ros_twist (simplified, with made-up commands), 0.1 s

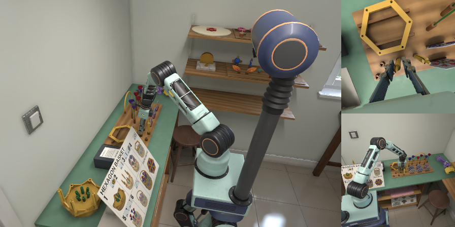R 460 -409 67, 17 0 -99, 0 -100 0, 28. Base. Camera 141 705 970, 10 -83 -55, -99 -15 6

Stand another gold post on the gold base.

twist: {linear: {x: 0.000, y: 0.000, z: 0.000}, angular: {x: 0.00, y: 0.00, z: 0.00}}
gripper: {position: 0.028}
cmd_vel: {linear: {x: 0.000, y: 0.000}, angular: {z: 0.00}}
